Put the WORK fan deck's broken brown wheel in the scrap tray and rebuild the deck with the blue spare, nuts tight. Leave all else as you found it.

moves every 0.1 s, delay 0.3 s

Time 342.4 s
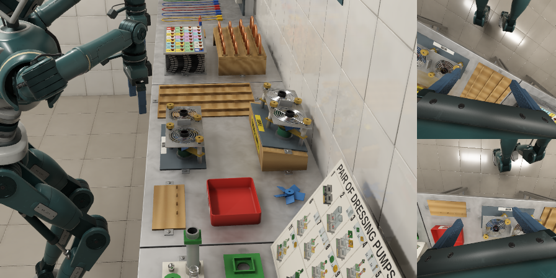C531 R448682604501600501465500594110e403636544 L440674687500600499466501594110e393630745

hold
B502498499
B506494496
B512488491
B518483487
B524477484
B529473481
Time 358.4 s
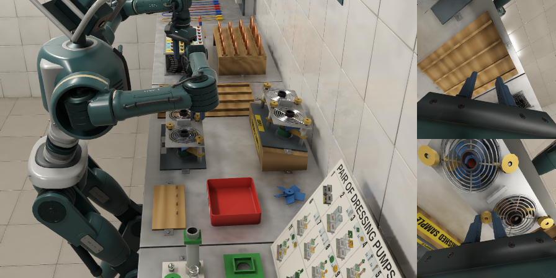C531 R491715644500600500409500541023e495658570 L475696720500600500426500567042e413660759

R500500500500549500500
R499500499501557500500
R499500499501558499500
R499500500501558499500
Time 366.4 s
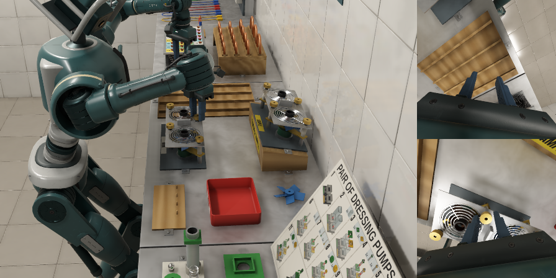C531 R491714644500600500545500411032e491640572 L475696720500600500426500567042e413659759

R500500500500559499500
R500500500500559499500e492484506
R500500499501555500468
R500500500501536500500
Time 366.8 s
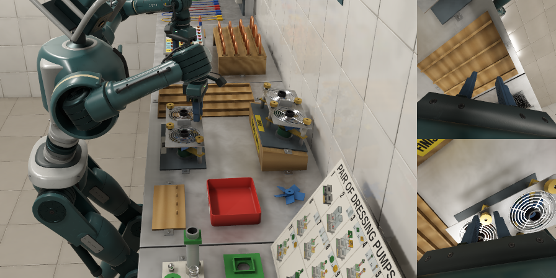C531 R491714644500600500457500410032e488635573 L475696720500600500426500567042e413659759

R500500500500514500500
R500500500500499500500
R500500500500487500500
R500500500499467500500
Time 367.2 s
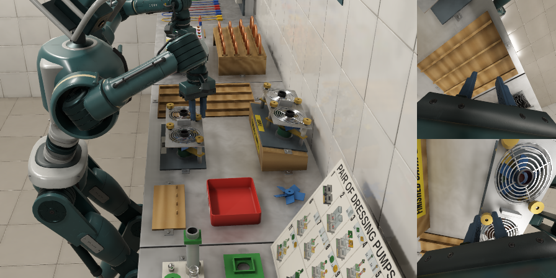C531 R491714644500600501411500454024e486631575 L475696720500600500426500567042e413659759

R500500501499450501500
R499500501499442501500
R499500500499441501500
R498500500499441502500
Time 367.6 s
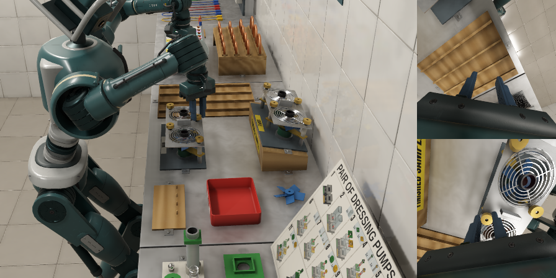C531 R491714644500600500440501420024e488634573 L475696720500600500426500567042e413659759

R498500499499441502500
R498500499499441501500e504510498
R498499499498441501500
R498499498498440501500
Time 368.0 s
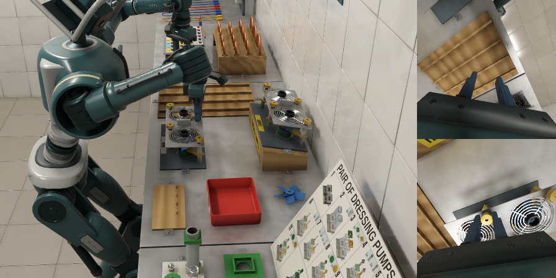C531 R492714644500600501525501403024e491641571 L475696720500600500426500567042e413659759

R499499498498440501500
R499499497499441501500
R499499497499441501500
R500499497498441501500
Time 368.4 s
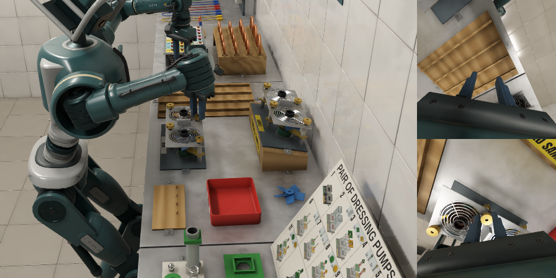C531 R491714644500600501586500449024e493645571 L475696720500600500426500567042e413659759

R500499497498441501500e501505501
R501499497498441501500
R501499498498441501500
R502499498499442500500
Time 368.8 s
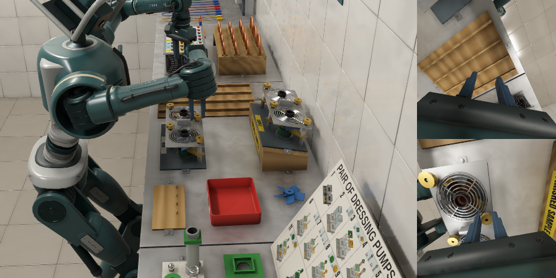C531 R491714644500600501593500536024e494650570 L475696720500600500426500567042e413660759

R502499498499441500500
R503499499499441500500
R503499500499441500500
R503499500499441500500
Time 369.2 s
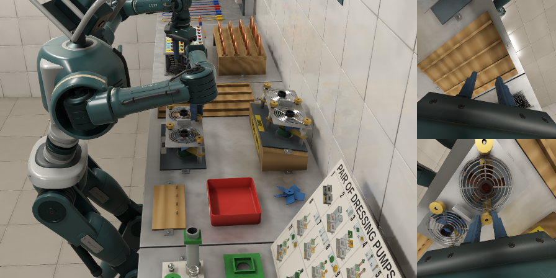C531 R491714644500600501520499598024e495653569 L475696720500600500426500567042e413660759

R503499501499441500500
R502499501499441500500e500500502
R502499502500445499500
R502499502500466499500
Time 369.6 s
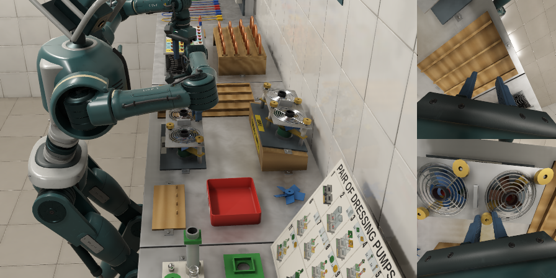C531 R491714643499600501445499583024e495657569 L475696720500600500426500567042e413660759

R501499503500488499500
R501499503
R501499503501500499500
hold
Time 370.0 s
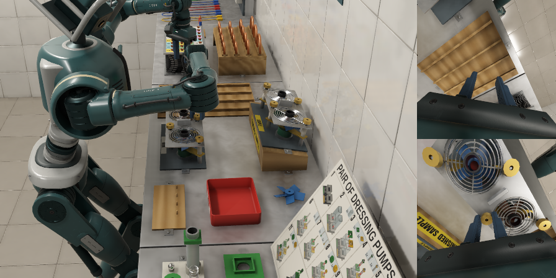C531 R491714643499600500406499534024e495657569 L475696720500600500426500567042e413660759

R501499503501501499510
R501499503501504499508
R501499503501512499500
R500500500501531499500
R500500499501549499500
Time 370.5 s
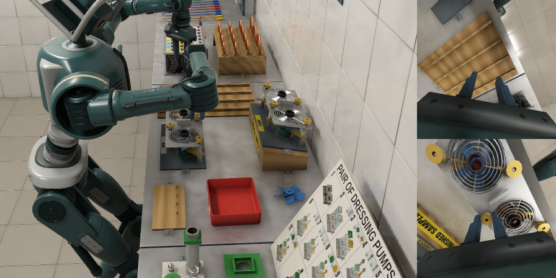C531 R491714644500600500406500535032e495657569 L475696720500600500426500567042e413660759

R500500499501557500500
R500500500501559500500
R500500500500559499500e499492500
R500500500500559499500
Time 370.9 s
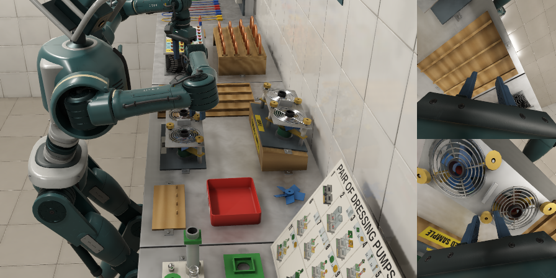C531 R491714644500600500437500578032e495656569 L475696720500600500426500567042e413660759

R500500500501559499500
R500500500501559500500e498491500
R500500500501559500500
R500500500501559499500
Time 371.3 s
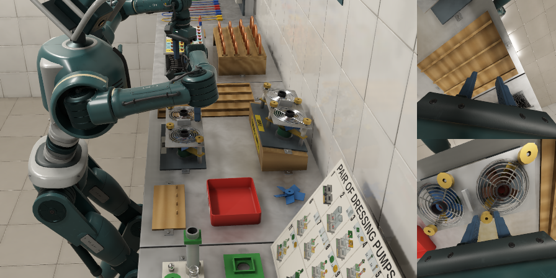C531 R491714644500600500532500595032e495653569 L475696720500600500426500567042e413659759

R500500500500559499500
R500500500500559499500
R500500500501559499500e497489501
R500500499501560499500
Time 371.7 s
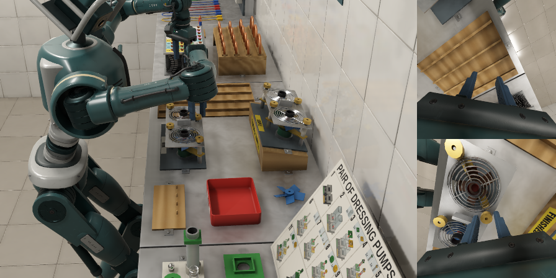C531 R491714644500600501590500544032e494649570 L475696720500600500426500567042e413659759

R500500500501559499500
R500500500500559500500e496488503
R500500500500559500500
R500500500501559499500
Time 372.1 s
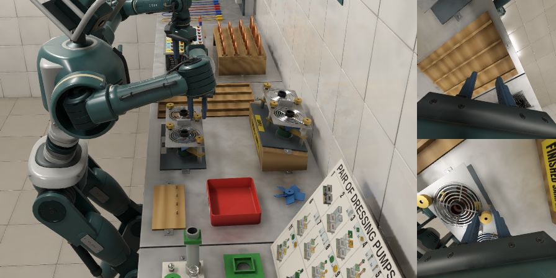C531 R491714644500600500590500457032e492645570 L475696720500600500426500567042e413659759

R500500499501559499500
R501500499500559499500
R500500500500559499500e493485506
R500500500500559499500
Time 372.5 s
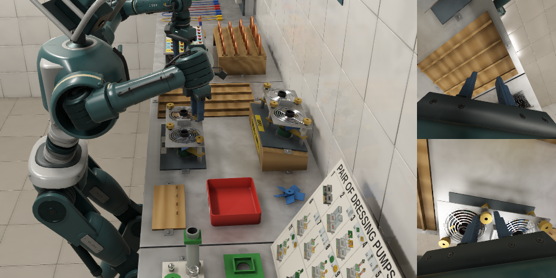C531 R491714644500600501523501403032e491640571 L475696720500600500426500567042e413659759

R500499499500559499500
R501499500501556499468
R500500500501537500500
R500501500500514500500
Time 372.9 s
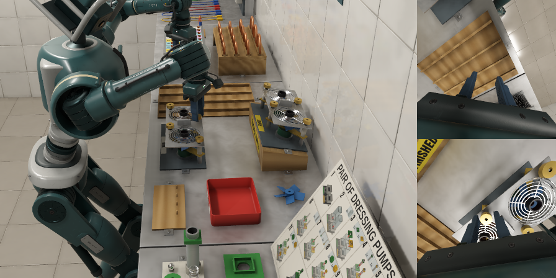C531 R491714644500600500439500421032e487633574 L475696720500600500426500567042e413660759

R500501500500498500500
R500501500500486500500
R500500500500467501500
R500500501499450501500
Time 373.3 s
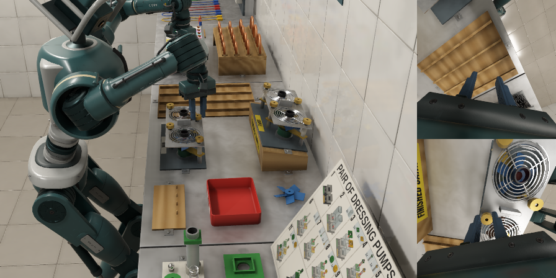C531 R491714644500600501412500453024e486631574 L475696720500600500426500567042e413660759

R499500501499442501500
R499500500499441501500
R498500500499441502500
R498500499499441502500e505511498
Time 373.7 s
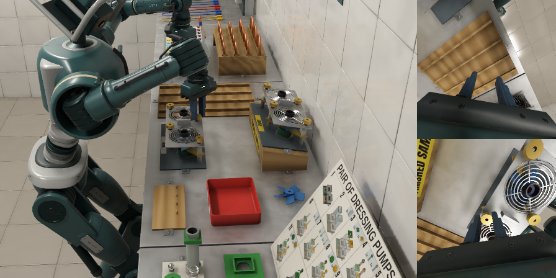C531 R492714644500600501449501414024e489636572 L475696720500600500426500567042e413660759

R498500499498441501500
R498500499498441501500
R498500498498441501500
R498500498499440501500
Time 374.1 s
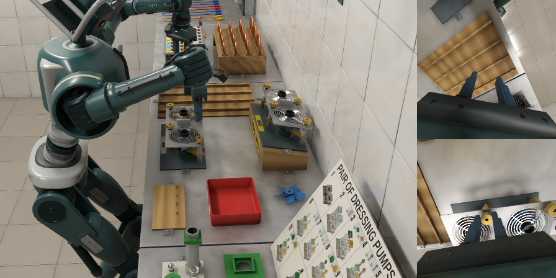C531 R492714644500600501535501406024e491641571 L475696720500600500426500567042e413659759

R499500497498440501500
R499500497498441501500
R500500497498441501500
R500500497498441501500
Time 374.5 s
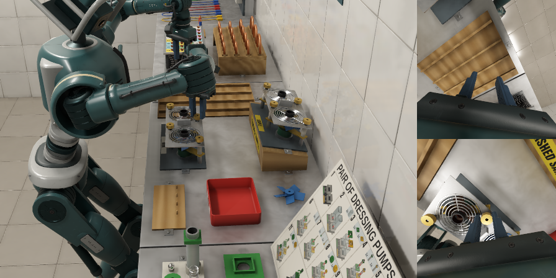C531 R491714645500600502595500470024e493647570 L475696720500600500426500567042e413659759

R501500497498441501500e501505499
R501500498498441501500
R502500498498441501500
R502500498499441501500
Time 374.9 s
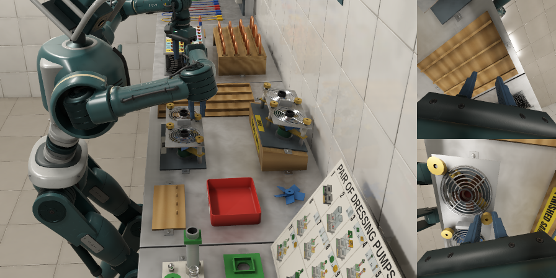C531 R491714644500600501583499555024e494651570 L475696720500600500426500567042e413659759

R503499499499441500500
R503499500499441500500
R503499500499441500500
R503499501499441500500
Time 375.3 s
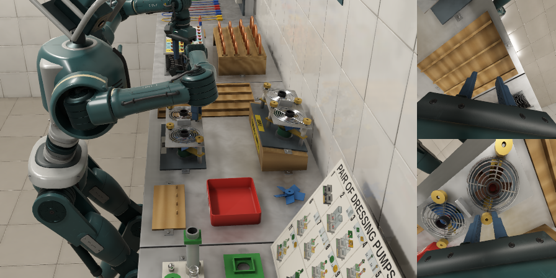C531 R491714644499600501509499600024e495654569 L475696720500600500426500567042e413659759

R502499501499441500500e500501502
R502499502500445499500
R502499502500466499500
R501499503501488499500
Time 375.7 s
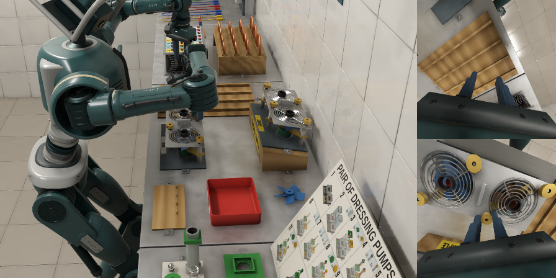C531 R491714643499600500428499569024e495657569 L475696720500600500426500567042e413660759

hold
hold
R501499503501504499510
R501499503501512499508
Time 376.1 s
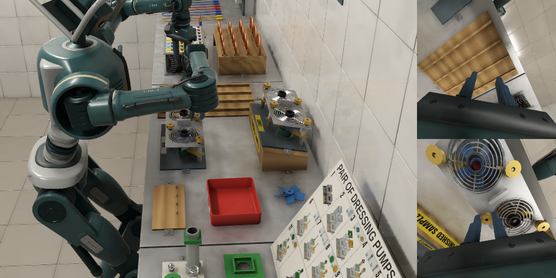C531 R491714643499600500406500533024e495657569 L475696720500600500426500567042e413660759

R501500501500531499500
R500500499501549499500
R500500500501557499500
R500500500501559500500
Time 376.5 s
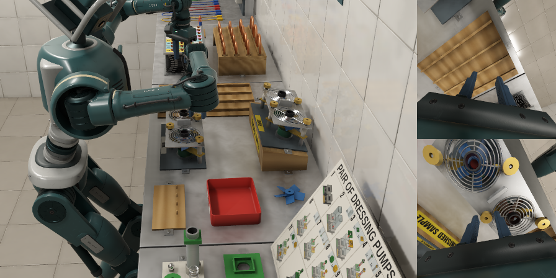C531 R491714644500600500411500546032e495657570 L475696720500600500426500567042e413660759

R500500500501559500500e499493499
R500500499501559499500
R500500500500559499500
R500501500500559500500e498491501
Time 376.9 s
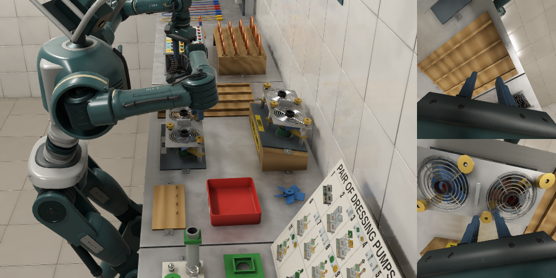C531 R491714644500600501488499599032e495655569 L475696720500600500426500567042e413659759

R500500500501560499500
R500499500501560499500
R500500500501559499500
R501501500501559499500
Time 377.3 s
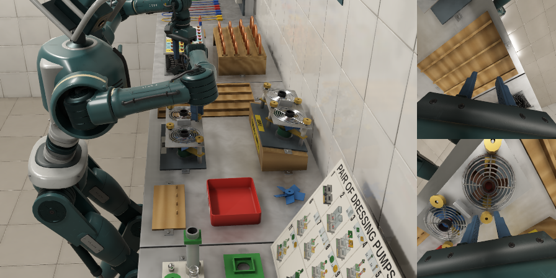C531 R491714644500600500570500571032e494651570 L475696720500600500426500567042e413660759

R500500500501559500500e497489501
R500500500500559500500
R500500500500559499500
R500500499500559499500
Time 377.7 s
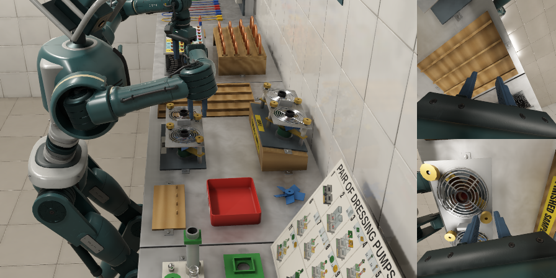C531 R491714644500600501600500501032e493647570 L475696720500600500426500567042e413660759

R500500499501559499500
R500500500501560499500e495486502
R500500500500560499500
R500500500500559499500
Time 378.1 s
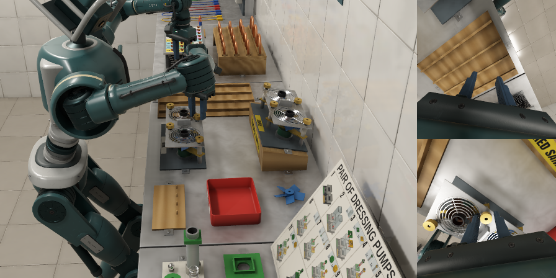C531 R491714644500600500563500423032e492643571 L475696720500600500426500567042e413660759

R500500500501559499500
R500500499501559499500
R500500499500559499500
R500500500500555500467e492484506
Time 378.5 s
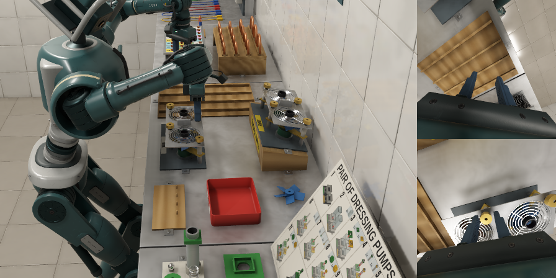C531 R491714644500600501468501405032e489637572 L475696720500600500426500567042e413660759

R501499500500536500500
R500499500500515500500
R500500500500499500500
R500500500500486500500
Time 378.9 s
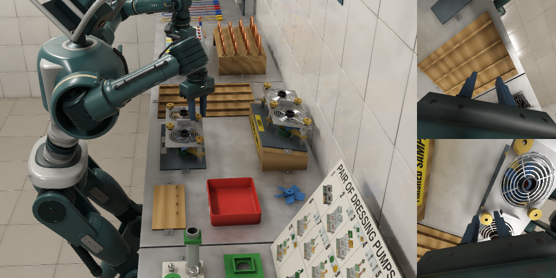C531 R491714644500600500414500449026e486631575 L475696720500600500426500567042e413659759

R500500500500467500500
R500500500500450501500
R500500500499442501500
R499500500499441501500
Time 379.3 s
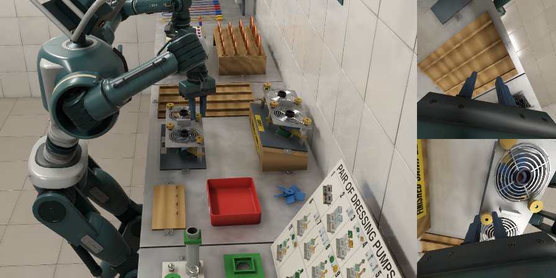C531 R491714644500600500424500434025e487633574 L475696720500600500426500567042e413659759

R499500500499441501500
R499500499499441501500
R499500499498441502500
R499500499498441501500
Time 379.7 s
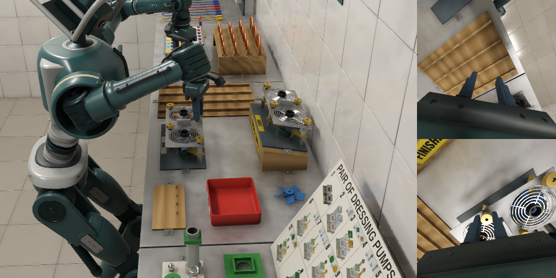C531 R492714644501600501492501400025e490639571 L475696720500600500426500567042e413659759

R499499498498441501500
R499499498498440501500
R499499498498440500500e502507499
R500499498499441500500
